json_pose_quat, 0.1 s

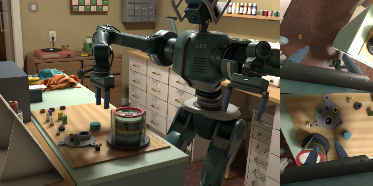R 527 -101 161, -2 0 -100, -12 -99 1, 51. L 359 407 220, 34 0 -94, 0 -100 0, 110. Base. Camera 1332 928 575, -67 -69 -27, -72 70 2
{"right": {"position": [0.527, -0.101, 0.161], "rotation": [0.003, 0.998, -0.060, -0.008], "gripper": 0.051}, "left": {"position": [0.359, 0.407, 0.220], "rotation": [0.000, 0.985, -0.002, 0.175], "gripper": 0.110}, "base": [0.000, 0.000, 0.000]}

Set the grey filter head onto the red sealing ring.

{"right": {"position": [0.562, -0.119, 0.133], "rotation": [0.006, 0.999, -0.052, -0.005], "gripper": 0.063}}
